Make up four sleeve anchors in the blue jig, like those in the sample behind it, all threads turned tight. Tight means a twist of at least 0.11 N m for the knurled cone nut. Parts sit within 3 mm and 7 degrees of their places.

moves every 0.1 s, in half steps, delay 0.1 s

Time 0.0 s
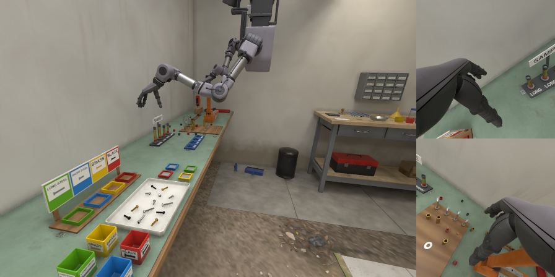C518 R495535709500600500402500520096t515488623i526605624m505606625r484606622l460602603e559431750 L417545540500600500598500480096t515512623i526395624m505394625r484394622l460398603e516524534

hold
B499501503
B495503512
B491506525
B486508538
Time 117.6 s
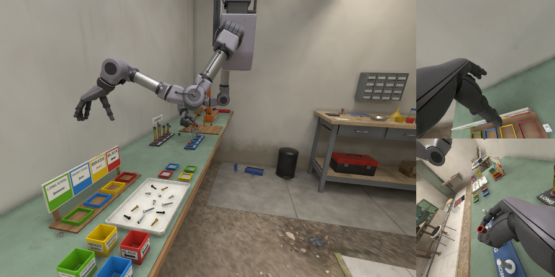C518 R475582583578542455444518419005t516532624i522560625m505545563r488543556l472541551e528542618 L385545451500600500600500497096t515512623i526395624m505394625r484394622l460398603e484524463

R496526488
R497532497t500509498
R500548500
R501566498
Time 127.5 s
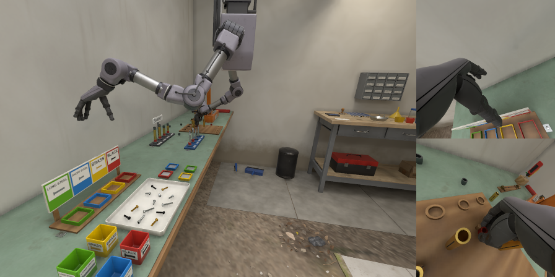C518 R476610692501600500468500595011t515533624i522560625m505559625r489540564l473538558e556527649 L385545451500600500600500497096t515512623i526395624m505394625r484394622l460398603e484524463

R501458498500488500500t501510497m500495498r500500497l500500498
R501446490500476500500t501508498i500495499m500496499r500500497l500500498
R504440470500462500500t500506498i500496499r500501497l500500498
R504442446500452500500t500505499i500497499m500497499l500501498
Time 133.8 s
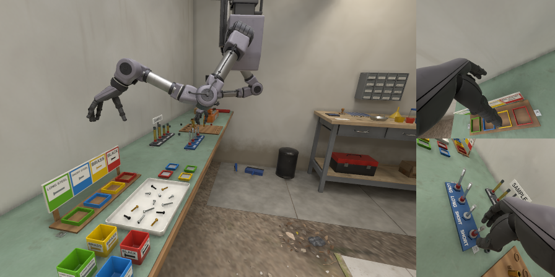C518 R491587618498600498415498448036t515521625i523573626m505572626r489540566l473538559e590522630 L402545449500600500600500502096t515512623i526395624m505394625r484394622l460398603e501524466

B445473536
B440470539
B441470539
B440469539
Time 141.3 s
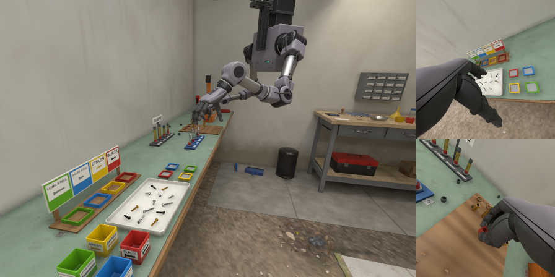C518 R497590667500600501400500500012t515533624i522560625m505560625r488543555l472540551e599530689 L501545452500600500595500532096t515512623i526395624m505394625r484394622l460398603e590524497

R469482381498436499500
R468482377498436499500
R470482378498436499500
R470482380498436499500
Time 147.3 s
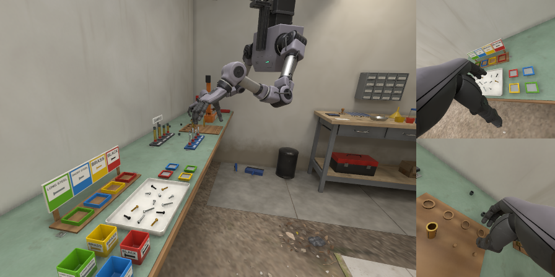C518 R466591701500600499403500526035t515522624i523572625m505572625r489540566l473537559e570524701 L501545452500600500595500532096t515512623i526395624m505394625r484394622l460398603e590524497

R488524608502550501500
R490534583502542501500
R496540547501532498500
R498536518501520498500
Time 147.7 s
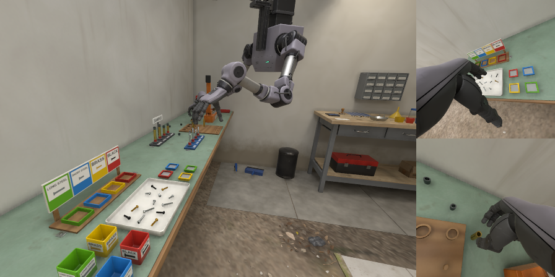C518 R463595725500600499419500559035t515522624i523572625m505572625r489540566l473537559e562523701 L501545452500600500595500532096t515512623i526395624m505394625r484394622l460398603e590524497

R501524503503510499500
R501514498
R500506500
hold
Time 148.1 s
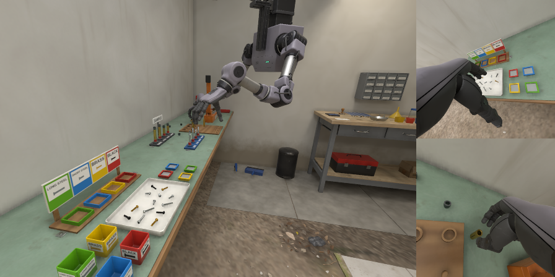C518 R463601727500600500425500566035t515522624i523572625m505572625r489540566l473537559e558525696 L501545452500600500595500532096t515512623i526395624m505394625r484394622l460398603e590524497

hold
hold
R500508500t500503500i500498500m500497500
R500520500t500506500i499494500m500493500
R500534500500502500500t500509500i499491500m500490500
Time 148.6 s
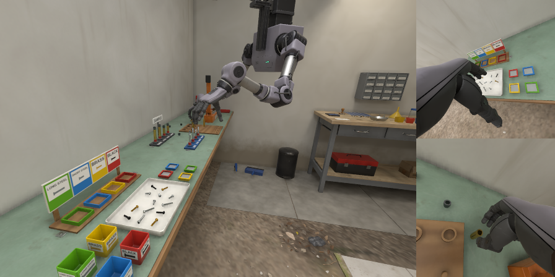C518 R463602727500600500425500566033t515523624i523571625m505571625r489540566l473537559e557525695 L501545452500600500595500532096t515512623i526395624m505394625r484394622l460398603e590524497

R500542500t500510500i499490500m500493500
R500534500t500504499i500499499m500498499
R500524500t500498500i500500501m500499500
R499512502t500497500i500498500m500497500
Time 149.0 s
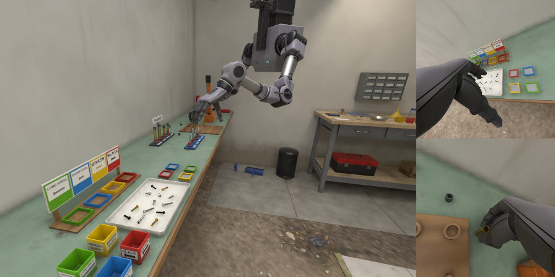C518 R463609727500600500426500567016t515532624i522563625m505563625r489540566l473537559e553527690 L501545452500600500595500532096t515512623i526395624m505394625r484394622l460398603e590524497

Rt500505499m500497499
Rt501515496i499493497m500494497r500500497l500500498
Rt500499500i500499500m500499500r500500501l500500501
Rt500501500i500497499m500498500r500500501l500500501
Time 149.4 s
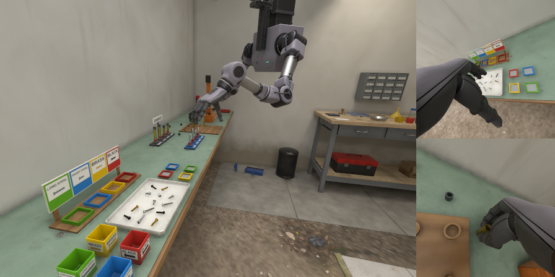C518 R463610727500600500426500567012t515533623i522561625m505560624r489540564l473537558e552527689 L501545452500600500595500532096t515512623i526395624m505394625r484394622l460398603e590524497

Rt501509497i499493498m500495498r500500499l500501498
R500498500t502520494i499490497m500492497r500500497l500500497
R500488500t502519494
R500472500499498502500i499491497m500492497r500500497l500500498
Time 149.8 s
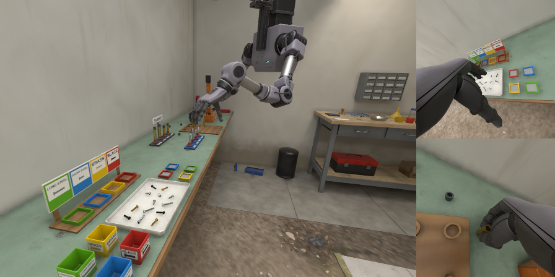C518 R463610727500600500426500567010t515534623i522559625m505559624r489540563l473538557e552527689 L501545452500600500595500532096t515512623i526395624m505394625r484394622l460398603e590524497

R501456498499492502500i499489496m500491496r500500497l500500498
R503446492500484500500l500500498
R505440468500474500500t503515495i499490497r500500497l500500498
R509442442500468500500i499491497m500492496l500501498
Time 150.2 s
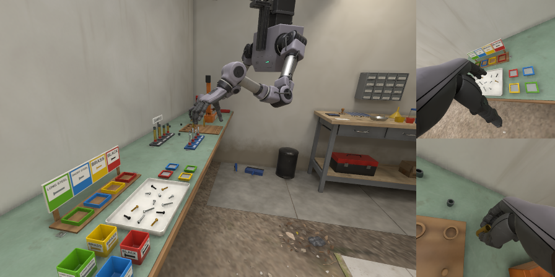C518 R463600726500600500420500560010t515534623i522559625m505559625r489540560l473538555e558525696 L501545452500600500595500532096t515512623i526395624m505394625r484394622l460398603e590524497

R518456411501462498500t503514495m500493497r500501497l500501498
R521470389498458499500t502513496i499492497l500501498
R521478376498456499500m500494497
R521480376498454499500t502512496r500501499l500501499
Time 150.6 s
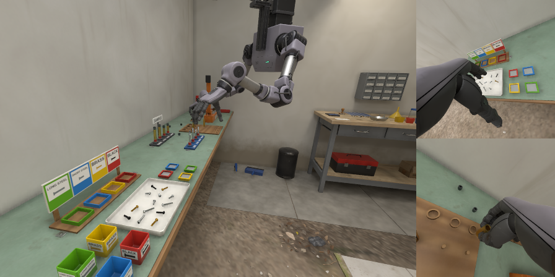C518 R467591705500600500406499535010t515534623i522559625m505558624r488541557l473539552e569523702 L501545452500600500595500532096t515512623i526395624m505394625r484394622l460398603e590524497

R520480374498454499500i499493498m500494498
R522480374498454499500
R523480372498452499500r500501499l500501499
R522480374498452499500
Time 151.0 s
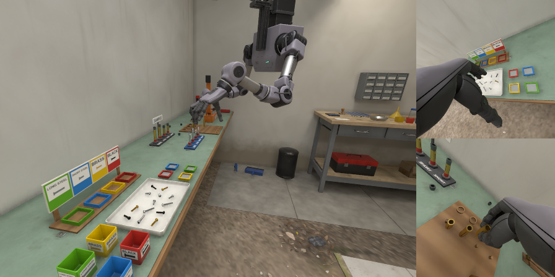C518 R472587679500600500400500502010t515533623i522559625m505558625r488542556l472540551e575528696 L501545452500600500595500532096t515512623i526395624m505394625r484394622l460398603e590524497

R520478374498454499500t501512496
R520478374498454499500t501511497m500495498
R520480376498454499500i500494498
R520480374500454500500t501510497
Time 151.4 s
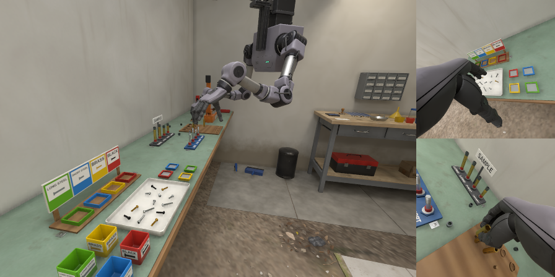C518 R477582652500600500405500467010t515533624i522559625m505558625r488543556l472540550e578536682 L501545452500600500595500532096t515512623i526395624m505394625r484394622l460398603e590524497

R520480374500454500500
R519482377498454499500t501509497m500496498
R516494391498458499500
R514508410498464499500i500495498
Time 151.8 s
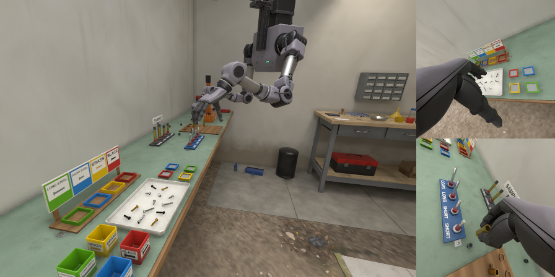C518 R481578626499600500422500438011t515533624i521559625m505558625r488543556l472540550e578542659 L501545452500600500595500532096t515512623i526395624m505394625r484394622l460398603e590524497

R510520446499476497500t502510497
R505526479498484499500t502511497i500494498m500495498
R501520496500492500500t502513496m500494497
R500512500i499493498
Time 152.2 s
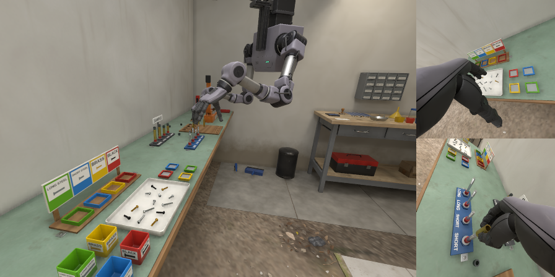C518 R483583616500600500433500425011t515533624i522559625m505558625r488543556l472540550e576542648 L501545452500600500595500532096t515512623i526395624m505394625r484394622l460398603e590524497

Rt502514496i499492498m500493497
hold
hold
Rt502512496m500494497
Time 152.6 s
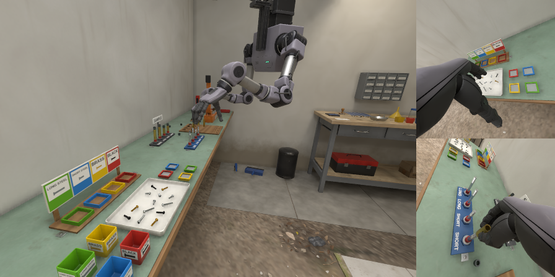C518 R483584616500600500434500425010t515533624i521559626m505558625r488543556l472540550e576542648 L501545452500600500595500532096t515512623i526395624m505394625r484394622l460398603e590524497

R500502500t501510497i500494498m500495498
R499508502496500501500t501508498
R501514503493500502500i500495498m500496498
R501518503495500502500t501508498
R499522502t501508498i500496499m500497499
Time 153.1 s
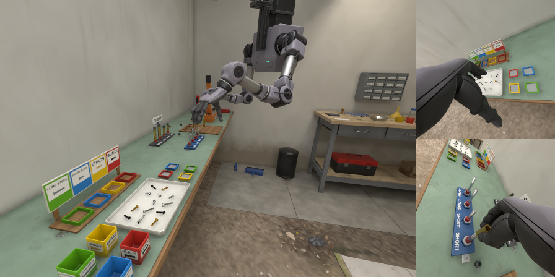C518 R483586616499600497434497425011t515532624i521559625m505558625r488543556l472540550e577542650 L501545452500600500595500532096t515512623i526395624m505394625r484394622l460398603e590524497

R498528499497500501500
R500536500t501509498
R502548501
R500552500t501507498
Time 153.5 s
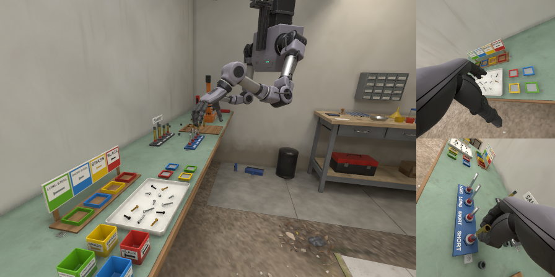C518 R483593616498600496434496425011t515533624i522559626m505559625r488543556l472540550e577542651 L501545452500600500595500532096t515512623i526395624m505394625r484394622l460398603e590524497

R500542500t501505498i500496498r500500501l500500501
R500524500t501504499i500497499m500497499l500499501
R500512500t501504499m500498499r500499502l500499502
Rt501508498i500496499m500497498
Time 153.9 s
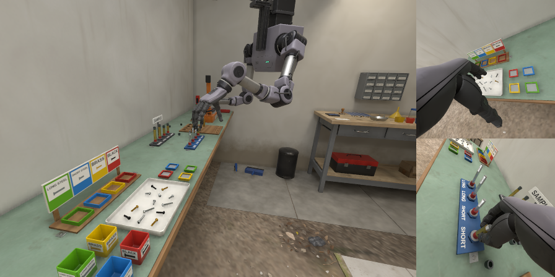C518 R483601616498600496434496425012t515532624i522559625m505558625r488543556l472540551e576542651 L501545452500600500595500532096t515512623i526395624m505394625r484394622l460398603e590524497

Rt501509497i500495498m500496498
Rt501510497r500501499l500500499
Rt501507498i500496499
R500498500t500502500i500499500m500499500r500500499l500500499
Rt500499500i500500501m500501500r500499501l500500501
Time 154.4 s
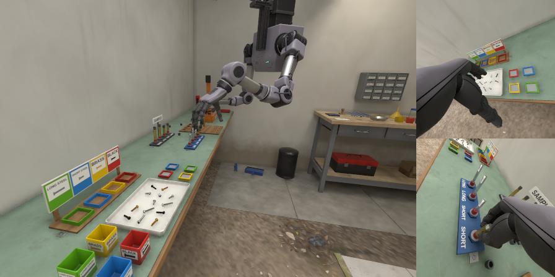C518 R483601616498600496434496425011t515533624i522559625m505558625r488543557l472540552e576542651 L501545452500600500595500532096t515512623i526395624m505394625r484394622l460398603e590524497

R500496500t500499500i500501500
R500494500t500499500m500501500
R500484500t500499500i500501500m500501500
R500472500t500497500i500503500m500503500
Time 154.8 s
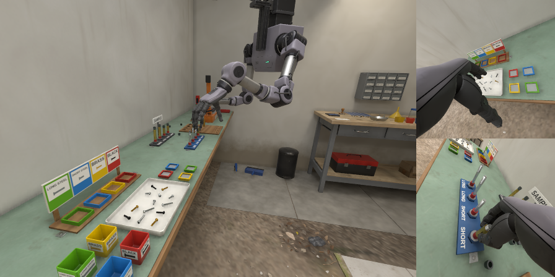C518 R483600616498600496434496425014t515531624i522561626m505560625r488542558l472540552e577542651 L501545452500600500595500532096t515512623i526395624m505394625r484394622l460398603e590524497

R500452500500502500500t500493500i501508500m500508500r500499502l500499502
R501438504501506498500t500491500i501511499m500511500r500499505l500499504
R502432524501520498500r500499506l500499504
R505440553501536498500t500497500r500499505l500499504
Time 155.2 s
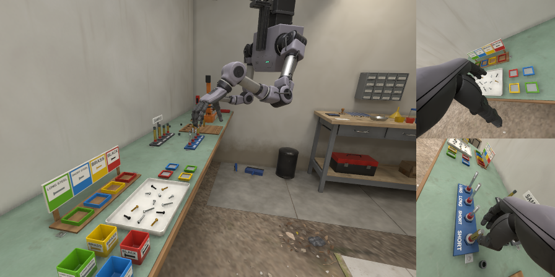C518 R483590616498600496432496427028t515525624i522568625m505567625r489541560l473539555e578542651 L501545452500600500595500532096t515512623i526395624m505394625r484394622l460398603e590524497

R512468587503546499500i500501500r500500503l500499503
R515492611503552499500m500501500r500500502
R515502622503556499500l500500501
R514502619502554501500
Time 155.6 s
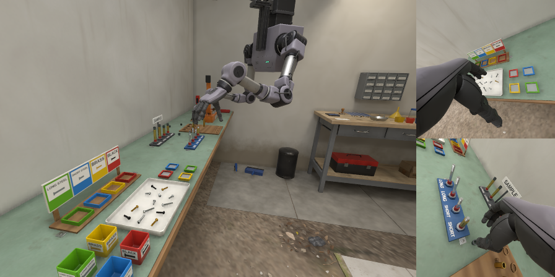C518 R485582633499600497412498452035t515522624i523572625m505572625r489540565l473538559e585541663 L501545452500600500595500532096t515512623i526395624m505394625r484394622l460398603e590524497

R514504619502554501500
R515504622501556498500
R513504623501556498500
R513504621503554499500
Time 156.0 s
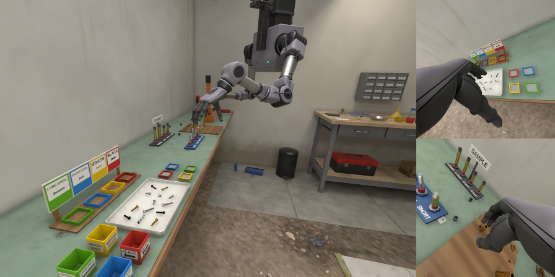C518 R488583659499600499400499491036t515522624i523572625m505572625r489540566l473538559e592534685 L501545452500600500595500532096t515512623i526395624m505394625r484394622l460398603e590524497

R514504619503554499500
R515506617501554498500
R512518599501548498500
R508530575503540499500
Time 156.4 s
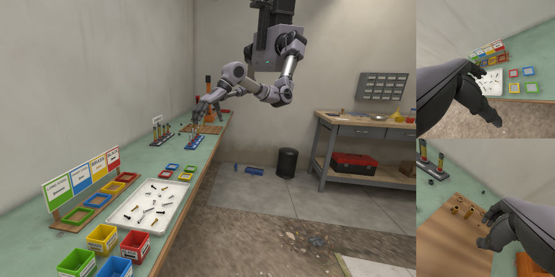C518 R491584685500600499405500531036t515522624i523572625m505572625r489540566l473538559e592522704 L501545452500600500595500532096t515512623i526395624m505394625r484394622l460398603e590524497

R505534542502530501500
R501530515500518500500
R501520503
R500510500
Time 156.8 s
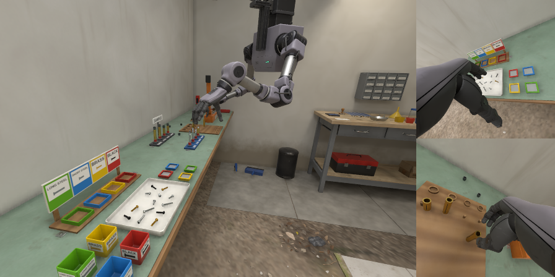C518 R493590696500600500414500551036t515522624i523572625m505572625r489540566l473538559e591522704 L501545452500600500595500532096t515512623i526395624m505394625r484394622l460398603e590524497

R500504500500502500500
hold
hold
R500500500
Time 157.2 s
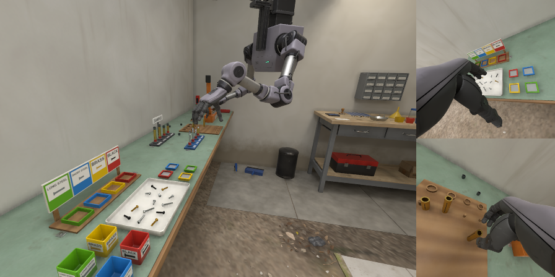C518 R493591695500600499415500553036t515522624i523572625m505572625r489540566l473538559e591523703 L501545452500600500595500532096t515512623i526395624m505394625r484394622l460398603e590524497

R500502500t500501500i500499500m500499500
R500510500503500499500t500505500i500496500m500495500
R500520500t500508500i499493500m500492500
R500538500t500510500i499490500m500490500
R500548500500498500500t500501500i500500501m500499500
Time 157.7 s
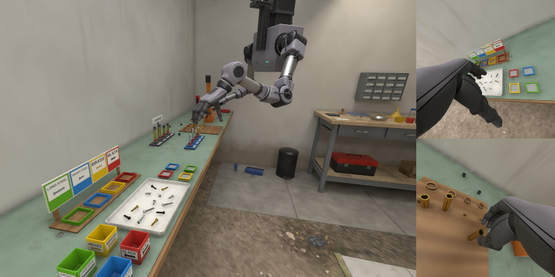C518 R493594696500600500415500553024t515527624i522567625m505566625r489540566l473538559e591524701 L501545452500600500595500532096t515512623i526395624m505394625r484394622l460398603e590524497

R501542498t501507498i500497499m500497499r500500499l500500499
R501528498t500501500i500498500m500498500r500500501l500500501
R500514500t500502501i500495500m500496501r500500501l500500501
Rt500501501m500497500
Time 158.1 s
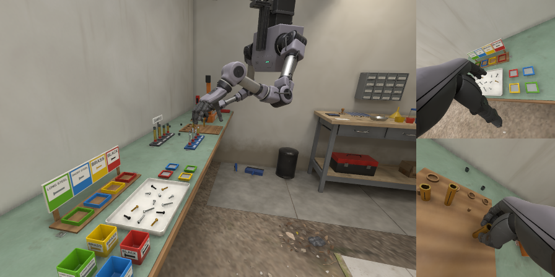C518 R493602695501600501415500552015t515532624i522563625m505562625r489540566l473538559e591528695 L501545452500600500595500532096t515512623i526395624m505394625r484394622l460398603e590524497

Rt500503499
Rt501512496i500494498m500494497r500500498l500500498
Rt502518494i499491497m500491497r500500497
Rt501516495i499491497m500492497r500500497l500500497
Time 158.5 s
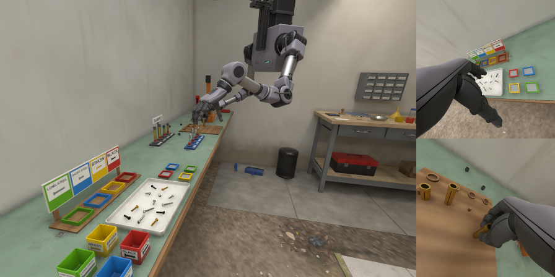C518 R493603695500600501415500552011t515534624i522560625m505560625r489540565l473538559e591529695 L501545452500600500595500532096t515512623i526395624m505394625r484394622l460398603e590524497

R500498500t501516495i499491497m500492497r500500497
R500488500t501514495r500500497l500500498
R499472502t501512496i499492497m500493497r500500497l500500498
R499448502t501511497i499493498m500494498r500500497l500500498
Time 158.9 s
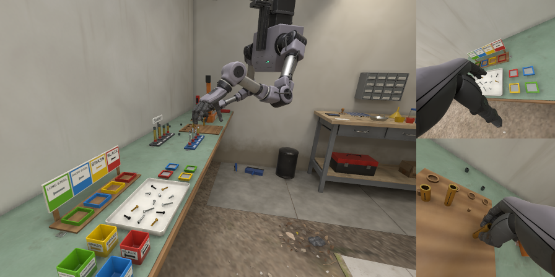C518 R493601695500600500415500552010t515535624i522560625m505559625r489540561l473538556e591528695 L501545452500600500595500532096t515512623i526395624m505394625r484394622l460398603e590524497

R499428502t501509497i500494498m500495498r500501497l500500498
R499418502i500495498r500501497l500501498
R500420500t501508498m500496498l500501498
R500440500t501507498i500496499r500501498l500501498
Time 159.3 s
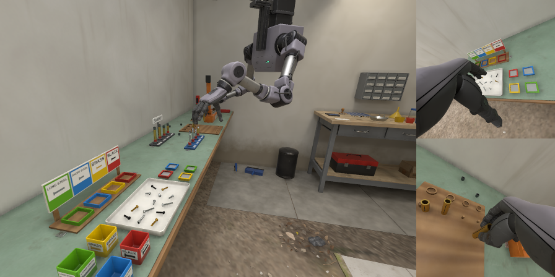C518 R493585696500600501415500552010t515534624i522560625m505559625r488541557l473538553e591521705 L501545452500600500595500532096t515512623i526395624m505394625r484394622l460398603e590524497

R500464500t501508498l500501498
R499482497t501510497i500495499r500501499
hold
R500500500t501509497r500501500l500501499
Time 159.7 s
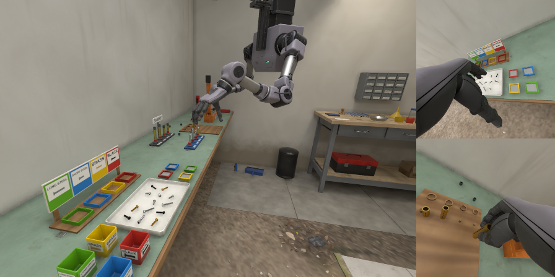C518 R492578695500600501415500552010t515534624i522560625m505559625r488542556l472539551e589514713 L501545452500600500595500532096t515512623i526395624m505394625r484394622l460398603e590524497

Rt501508497i500496498
Rt500507498
B497496508
Rt501512497i500494499m500495498 B490489521
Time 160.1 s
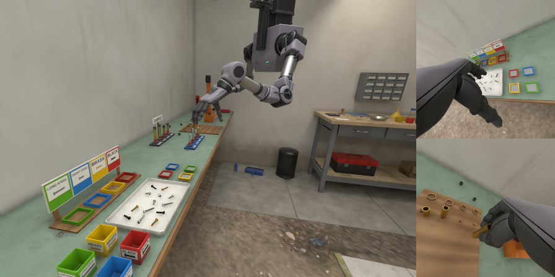C518 R493578696500600501415500552011t515534624i522560625m505559625r488543556l472540551e589514713 L501545452500600500595500532096t515512623i526395624m505394625r484394622l460398603e590524497

Rt502515495i499493498m500493497 B483481536
B477474548
Rt501512496m500494497 B472467559
Rt501510497i500494498 B468463567
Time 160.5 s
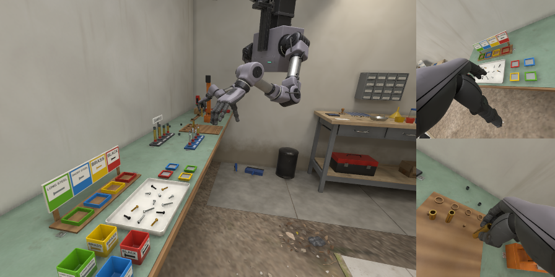C518 R486579692500600501409500542010t515535624i522560625m505559625r488543556l472540550e581514720 L523545452500600500590500543096t515512623i526395624m505394625r484394622l460398603e604524505

Rt501509497m500495498 B466460572
B467460572
Rt501509497i500495498m500496498 B467460572
B469463567
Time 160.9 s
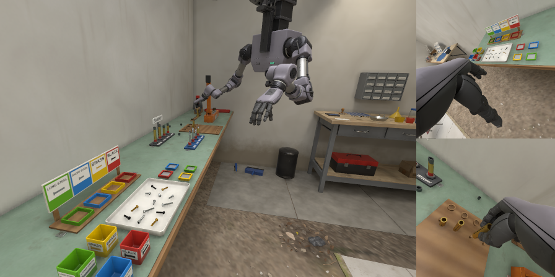C518 R477579685500600501402500521010t515534624i522560625m505559625r488543556l472540550e564514732 L564545458500600500579500561096t515512623i526395624m505394625r484394622l460398603e631524527

B473468559
Rt501511497i500494498m500495498 B478475548
Rt501513496i499493498m500494497 B484482535
Rt501514496m500493497 B491490520
